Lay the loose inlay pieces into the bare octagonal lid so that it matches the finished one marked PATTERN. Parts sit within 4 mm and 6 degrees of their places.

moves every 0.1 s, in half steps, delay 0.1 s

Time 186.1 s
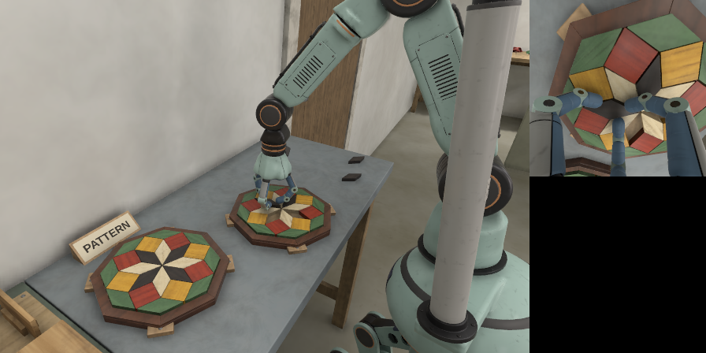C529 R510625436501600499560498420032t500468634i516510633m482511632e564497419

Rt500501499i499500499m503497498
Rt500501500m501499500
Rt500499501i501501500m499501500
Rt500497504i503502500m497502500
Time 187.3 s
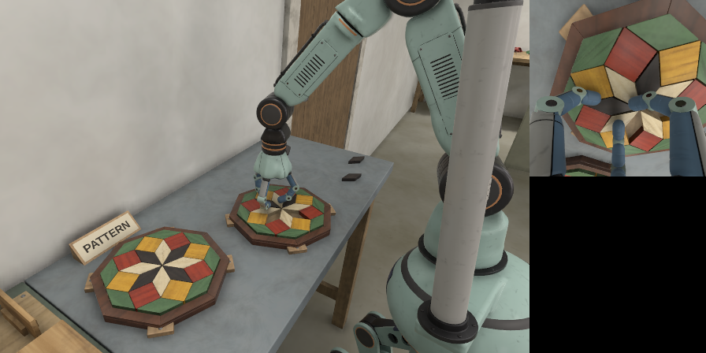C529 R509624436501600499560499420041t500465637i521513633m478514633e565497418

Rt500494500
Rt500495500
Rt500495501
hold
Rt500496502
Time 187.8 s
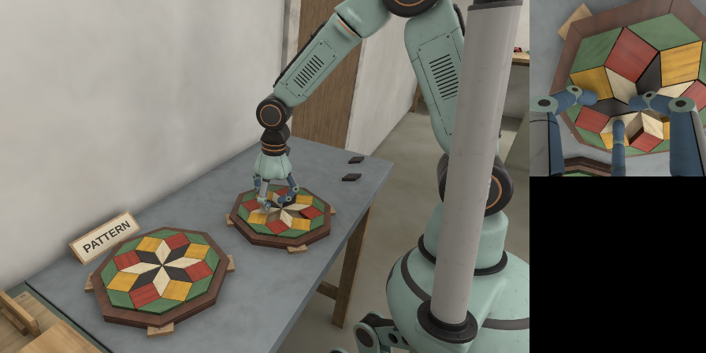C529 R509624436501600499560499420044t500461635i521513633m478514633e564497419

Rt500498501
Rt500496502
Rt500499501
Rt500498502
Rt500499501
Rt500498502
Rt500499501
Rt500497502
Rt500500501
Rt500498502
Rt500500501
Rt500499501
Rt500498502
Rt500500501
hold
Rt500499501
Rt500498501
Rt500497502
Rt500499501
Rt500499501
Rt500497502
Rt500500501
Rt500499501
Rt500498502
Rt500500499
Rt500499501
hold
Rt500497503
Rt500499501
Rt500497502
Rt500500501
Rt500499501
Rt500498502
R502502500t500500501
R502496500t500499501
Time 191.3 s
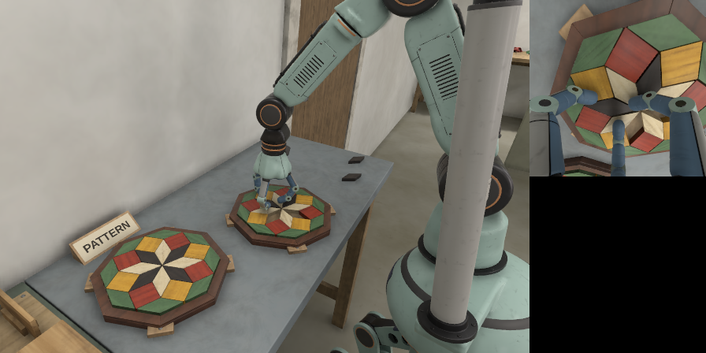C529 R509624436501600499560499420044t500461636i521513633m478514633e564497419

R500488500t500498501
R500478500t500502501i503502500m496502500
R500474500t500506499i507504500m495502500
R500482500t500508496m495502500
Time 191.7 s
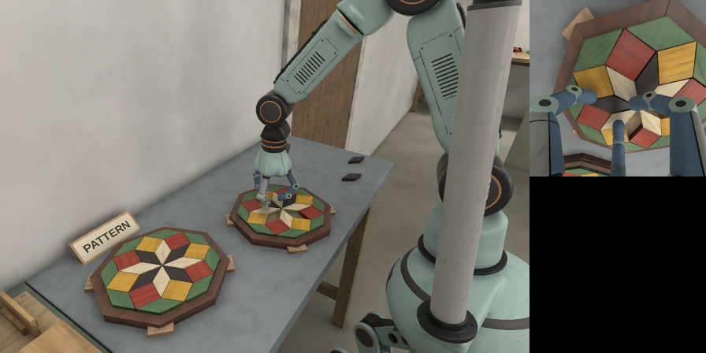C529 R510622436501600499560498420045t500460637i521513633m477514633e566496418

hold
Ri502500499
R500500500m499500500
R502500501
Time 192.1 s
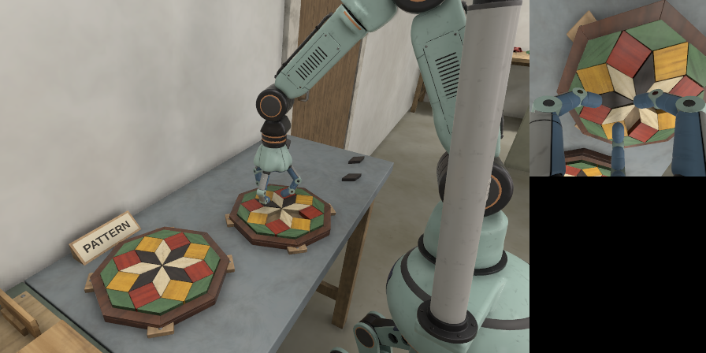C529 R509619436501600499560498420048t500468633i528516633m473516633e567495417

R510498508500506500500
R525496518500514500500
R554498540500528500500
R579498560500544500500
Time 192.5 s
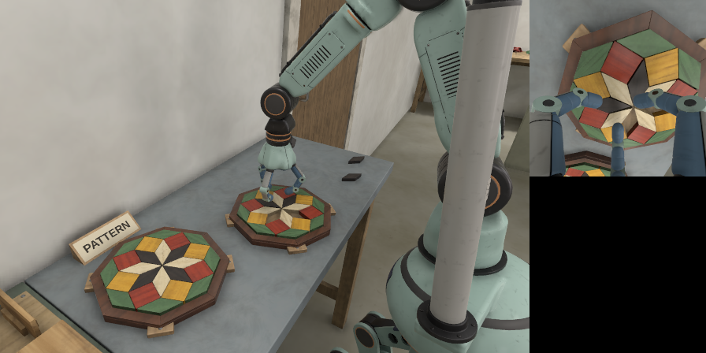C529 R513619439501600498554498416048t500468633i528516632m472516633e569495418

R594498571502552500500
R600498576502554500500
R599500574501554498500
R602500575501554498500
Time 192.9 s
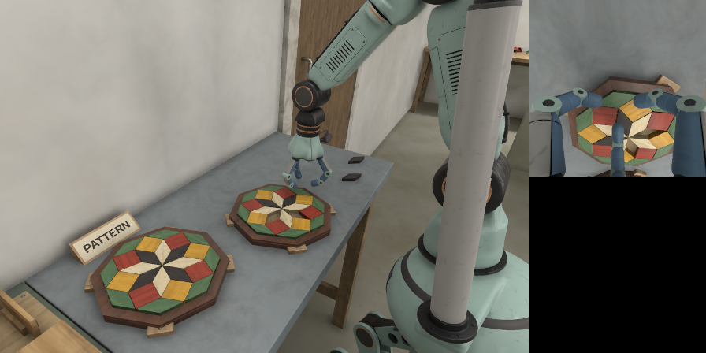C529 R534618454500600498518498402048t500468633i528516632m472516633e578492419

R599500574501554498500
R600500576504554499500
R602508575504554499500
R597516572501552498500
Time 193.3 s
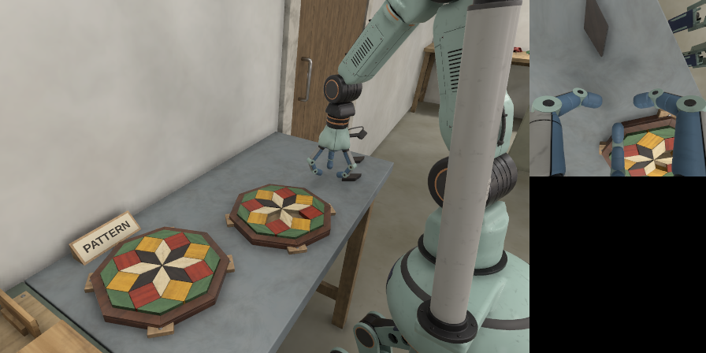C529 R555619470499600499478499402048t500468633i528516632m472516633e584491421

R587524567501548498500
R572530554501538498500
R546530534501524498500
R523526519501512498500
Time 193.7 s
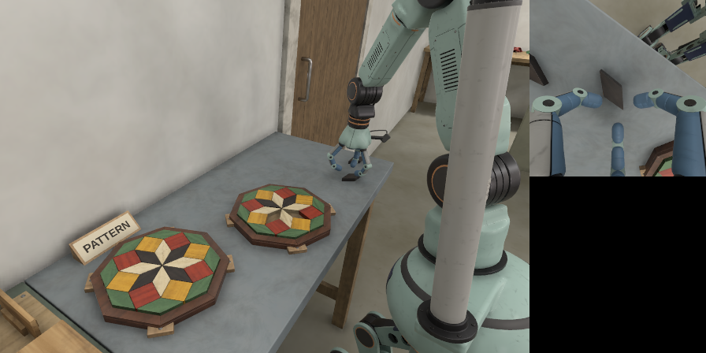C529 R572624482500600499448499414048t500468633i528516632m472516633e586493429

R508516506502506500500
R500506502
hold
R500500500
hold
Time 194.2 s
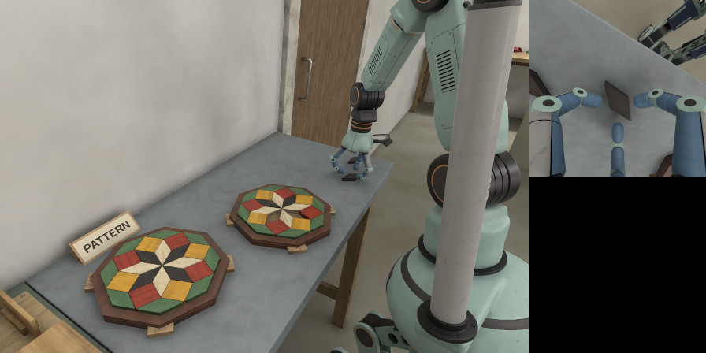C529 R573627484500600500445500417048t500468633i528516632m472516633e586495433

hold
R498506500t500504500i496498500m504497500
R498514500
R498514500i496498500m504497500
R500510500t500506500i496498500m505498500
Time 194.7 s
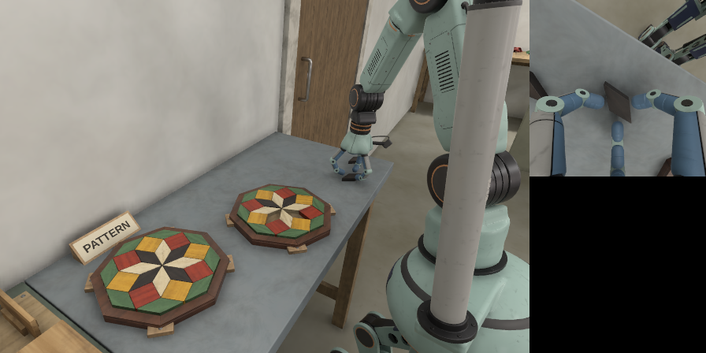C529 R573629484500600500445500417041t500472633i525514632m475514633e585495434

Rt500506500i496498500m505498500
R500502500i496498501m505498500
Rt500498500i500500501m504497500
Rt500500499i498499499m502499499
Rt500502497i495497497m505498496
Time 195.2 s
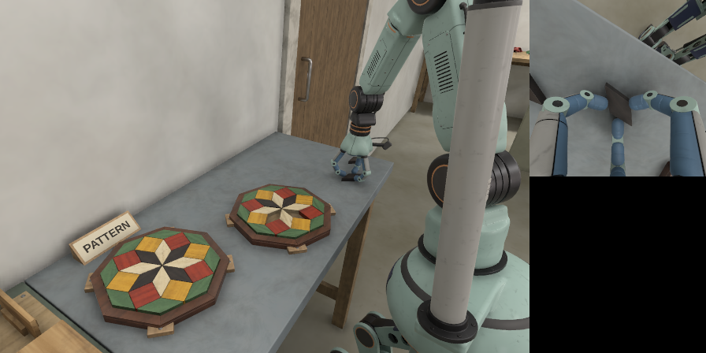C529 R573629484500600500445500417033t500475633i522513633m479511633e585496435

Rt500503498
hold
Rm504499498
hold
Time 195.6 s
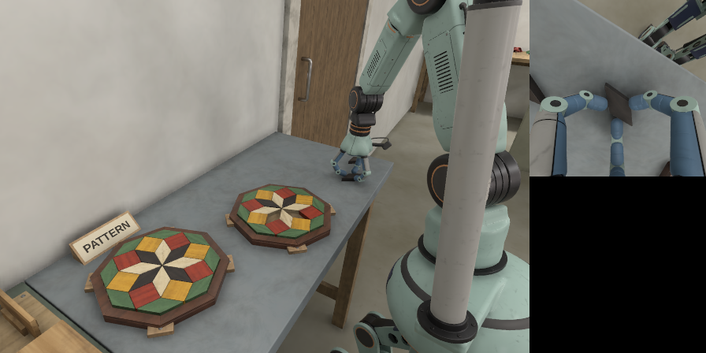C529 R573629484500600500445500417032t500476632i522512632m480510632e585496435

Rm504500499
R500498500
R500486500
R498470499
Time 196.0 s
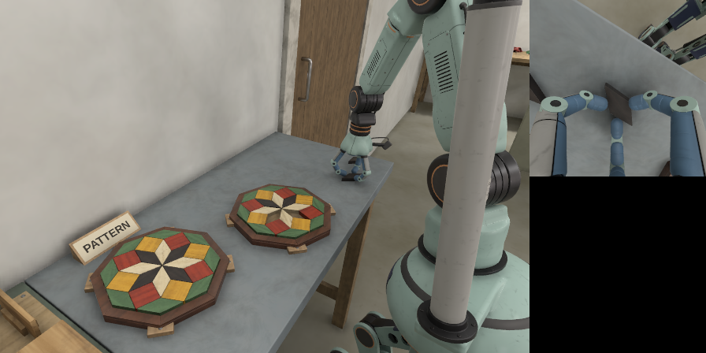C529 R573629484500600500445500417032t500476632i522512632m480510632e585496435

R491458490500504500500
R481454476500512500500
R460462450501524504500
R441474428501536506500
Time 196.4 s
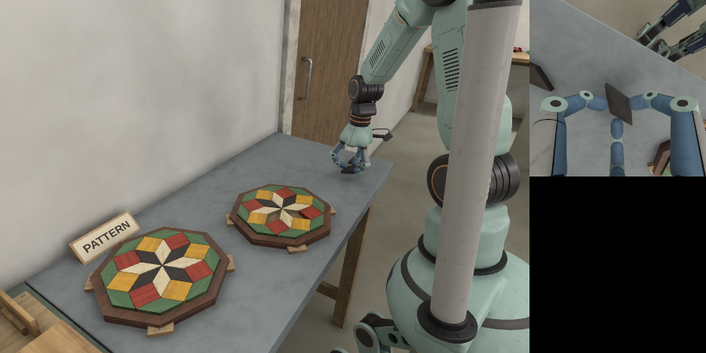C529 R570620480500600501440500420032t500476632i522512632m480510632e587492427

R429484415501542506500
R425490410500544506500
R425496410500544508500
R425498410500544508500
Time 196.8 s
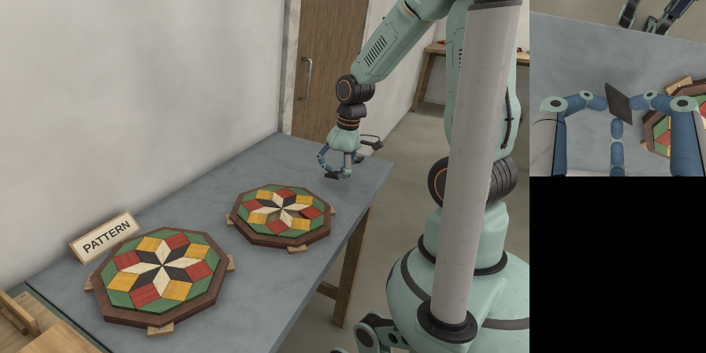C529 R555617462497600503418499442032t500476632i522512632m480510632e589488415

R425500408498544509500
R425502408499544511500
R425504410497544511500m504501499
R426506412496542509500
